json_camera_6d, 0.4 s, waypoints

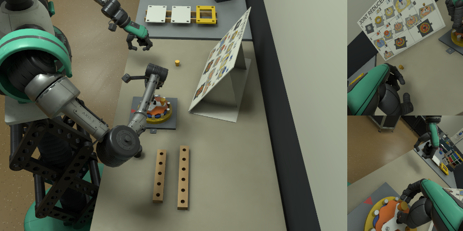R -87 -81 1439, 0 69 73, -15 -72 68, 26, tips 15 26 124, 24 67 125, 6 67 125, -10 40 66, -22 39 58. L -144 -280 1600, 1 70 72, -100 -2 3, 11, tips 17 -28 106, 17 -66 108, 6 -44 74, -10 -40 66, -21 -39 59. Base. Camera 1051, 0 -70 -72
{"right": {"position": [-0.087, -0.081, 1.439], "rotation": [-0.988, 0.112, -0.105, -0.154, -0.719, 0.678], "gripper": 0.026, "thumb": [0.015, 0.026, 0.124], "index": [0.024, 0.067, 0.125], "middle": [0.006, 0.067, 0.125], "ring": [-0.010, 0.040, 0.066], "little": [-0.022, 0.039, 0.058]}, "left": {"position": [-0.144, -0.280, 1.600], "rotation": [-0.041, 0.716, -0.697, -0.999, -0.025, 0.033], "gripper": 0.011, "thumb": [0.017, -0.028, 0.106], "index": [0.017, -0.066, 0.108], "middle": [0.006, -0.044, 0.074], "ring": [-0.010, -0.040, 0.066], "little": [-0.021, -0.039, 0.059]}, "base": [0.000, 0.000, 0.000]}

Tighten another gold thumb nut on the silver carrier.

{"right": {"position": [-0.088, -0.083, 1.439], "rotation": [-0.502, 0.613, -0.610, -0.864, -0.382, 0.328], "gripper": 0.013, "thumb": [0.015, 0.031, 0.124], "index": [0.024, 0.059, 0.125], "middle": [0.006, 0.059, 0.125], "ring": [-0.010, 0.040, 0.065], "little": [-0.021, 0.039, 0.059]}, "left": {"position": [-0.144, -0.280, 1.600], "rotation": [-0.041, 0.715, -0.698, -0.999, -0.026, 0.033], "gripper": 0.011, "thumb": [0.018, -0.028, 0.106], "index": [0.018, -0.066, 0.107], "middle": [0.006, -0.044, 0.074], "ring": [-0.010, -0.040, 0.066], "little": [-0.021, -0.039, 0.059]}, "base": [0.000, 0.000, 0.000]}
